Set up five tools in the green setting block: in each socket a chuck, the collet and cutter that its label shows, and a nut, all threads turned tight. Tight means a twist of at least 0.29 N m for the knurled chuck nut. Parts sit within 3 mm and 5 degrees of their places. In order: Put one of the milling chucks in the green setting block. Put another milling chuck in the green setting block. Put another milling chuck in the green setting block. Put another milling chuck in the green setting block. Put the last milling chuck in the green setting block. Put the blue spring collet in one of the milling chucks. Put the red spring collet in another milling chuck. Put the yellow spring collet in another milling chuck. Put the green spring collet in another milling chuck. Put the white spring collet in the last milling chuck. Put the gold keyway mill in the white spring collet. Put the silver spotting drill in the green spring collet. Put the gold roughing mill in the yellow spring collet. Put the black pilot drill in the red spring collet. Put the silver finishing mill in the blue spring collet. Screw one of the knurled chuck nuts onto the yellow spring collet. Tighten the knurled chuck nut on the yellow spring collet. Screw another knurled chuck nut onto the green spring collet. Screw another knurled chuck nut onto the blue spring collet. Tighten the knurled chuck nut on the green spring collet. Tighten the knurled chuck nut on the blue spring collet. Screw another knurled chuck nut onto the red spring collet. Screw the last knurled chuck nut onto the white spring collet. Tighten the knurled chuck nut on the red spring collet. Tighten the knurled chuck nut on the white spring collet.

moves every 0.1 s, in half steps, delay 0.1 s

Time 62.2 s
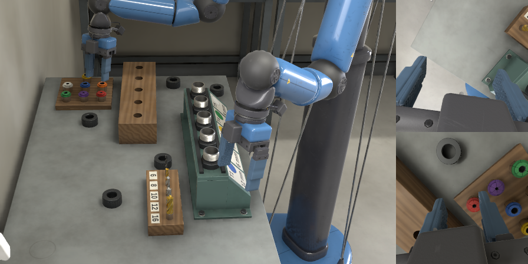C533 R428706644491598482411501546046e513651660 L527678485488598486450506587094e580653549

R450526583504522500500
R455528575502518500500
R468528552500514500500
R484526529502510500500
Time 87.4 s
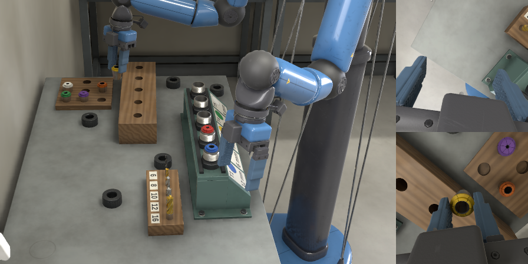C533 R446702647490598486418500557032e529655662 L527678485489598486450506587094e580653549

R569476427498494500500
R569476427498494500500
R570476425498494500500
R570476425498494498500
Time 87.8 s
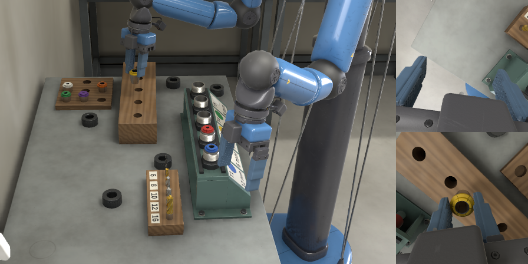C533 R462696631490598486415499553032e541656662 L527678485489598486450506587094e580653549

R569476427500494498500
R569474427500494500500
R570476425498494500500
R570476425498494498500
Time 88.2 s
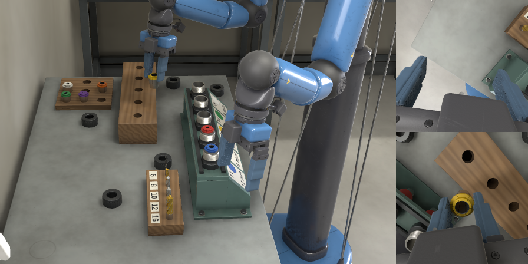C533 R477691615491599486413499550032e547656664 L527678485489598486450506587094e580653549

R572476425498494498500
R570474425498494500500
R570474425498494500500
R570478423500494498500
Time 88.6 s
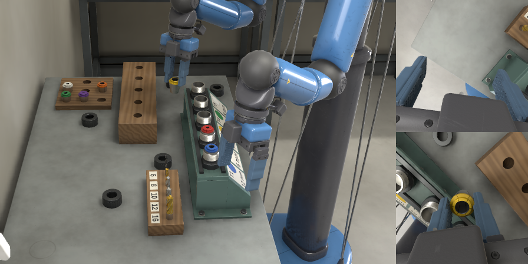C533 R493685598491598485411499546032e546656665 L527678485489598486450506587094e580653549

R570482423
R567494429498496498500
R559510436498496500500
R537522457498496500500
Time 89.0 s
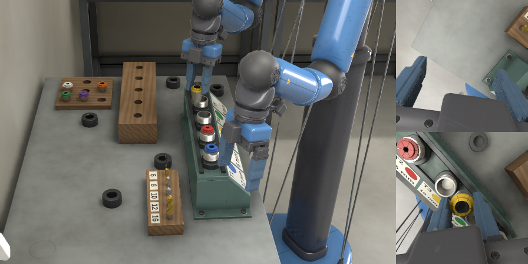C533 R507683583492598485410500543032e542656660 L527678485489598486450506587094e580653549

R518528479
R507518492
R502506500
hold
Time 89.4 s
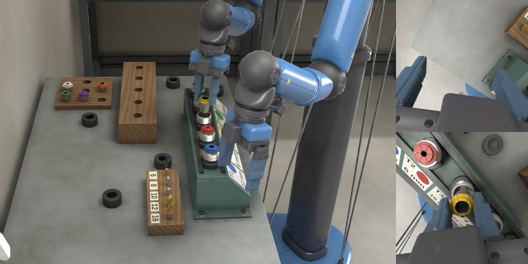C533 R511687578493598484409500542032e542656658 L527678485489598486450506587094e580653549

hold
R500512500502500500500
R500528500
R500532500
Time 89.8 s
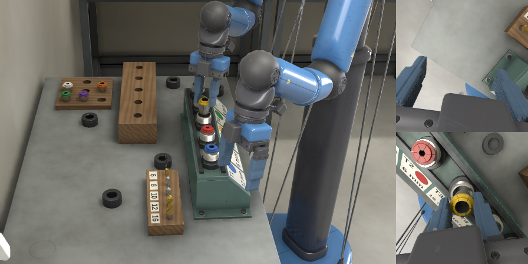C533 R511690578493599485409500542032e542656659 L527678485488598486450506587094e580653549

R500530500
R500524502
R500516502500500498511
R500508500
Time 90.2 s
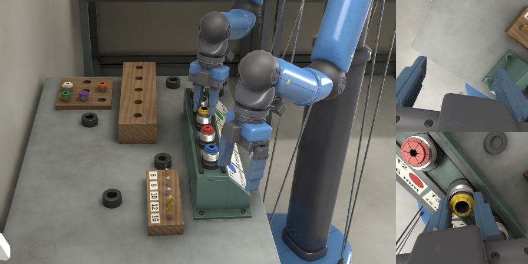C533 R511696578493599485409500542032e542656660 L527678485489598486450506587094e580653549

hold
hold
hold
hold
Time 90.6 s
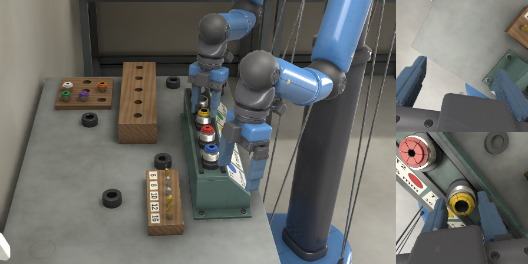C533 R511697578494599485409500542043e542656660 L527678485488598486450506587094e580653549

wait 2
R500478502
R494460506500502500500
R471466518500506500500
R445484534500510500500
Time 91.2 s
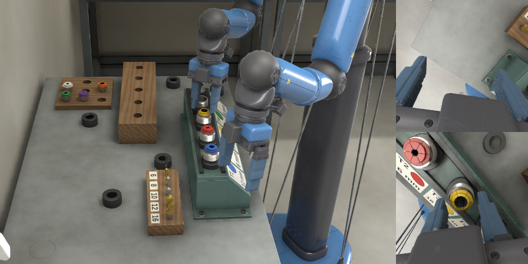C533 R511692579493599485409500543043e542656660 L527678485488598486450506587094e580653549

R424502549500512500500
R414514556500514502500
R412518558500518502500
R412520558502518500503
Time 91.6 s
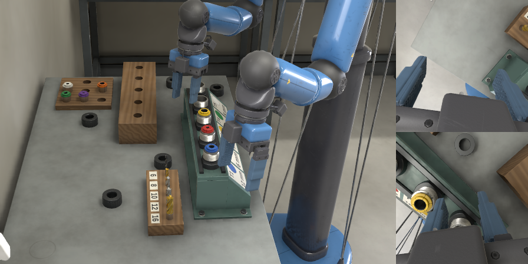C533 R495692589492599485414501550043e542656661 L527678485488598486450506587094e580653549

R410520558502518500500
R410520558500520502500
R410520558500520502500
R410520558502520502500
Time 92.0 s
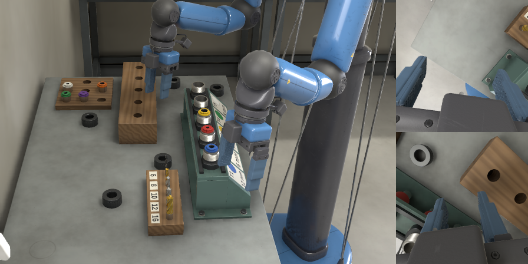C533 R475696601490599486422501562046e540656660 L527678485488598486450506587094e580653549

R410520560502522502500
R410520560500522502500
R410518558500522502500
R410518558502522502500
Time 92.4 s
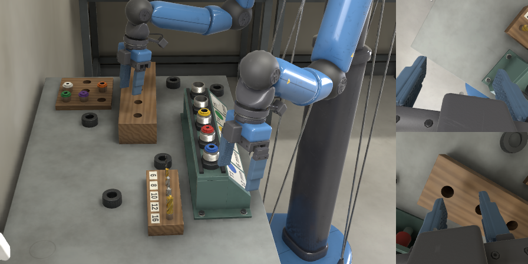C533 R456700615488599488433501574046e533656657 L527678485488598486450506587094e580653549

R410520558502520502500
R410520558500520500500
R410518558500520500500
R410518558502520502500
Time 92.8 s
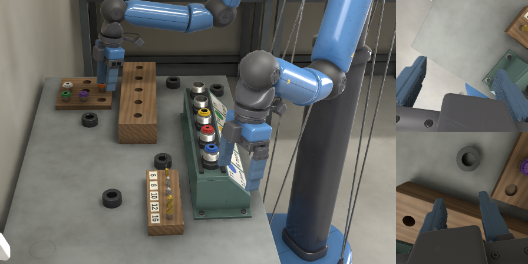C533 R436705627486599490445501584046e520653656 L527678485488598486450506587094e580653549

R410520558502518502500
R410520558500516502500
R414520556500516502500
R422524551500514500500
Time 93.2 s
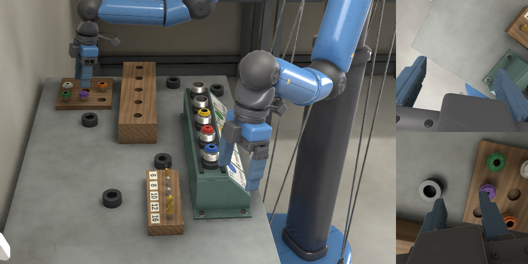C533 R416709640485599492457500590046e504647656 L527678485488598486450506587094e580653549

R443526536502510500500
R469526520502508502500
R487516507
hold
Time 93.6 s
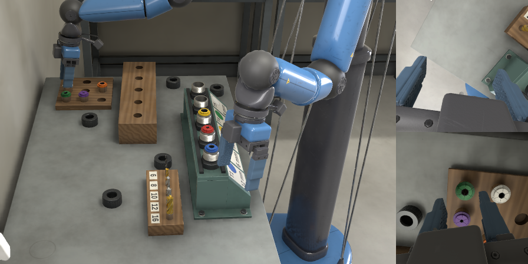C533 R403715649484599494465500594046e490639658 L526678485489598486450506587094e580653549

hold
hold
R500514500
R498530500
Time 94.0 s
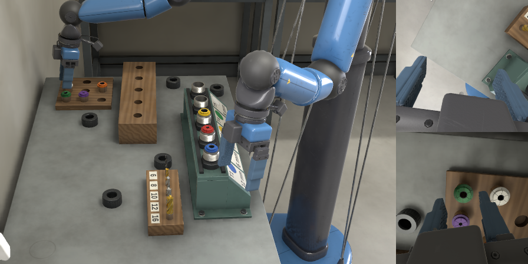C533 R403716649484598494465500594046e490639658 L527678485488598486450506587094e580653549

R498538500
R500540500
R500532500
R500522500
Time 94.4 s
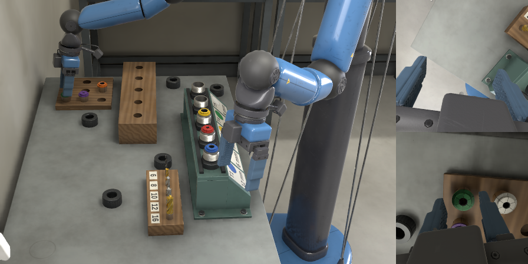C533 R402724649484598494465500594046e486636658 L527678485489598486450506587094e580653549

R500510500
hold
hold
R500498500500500500475
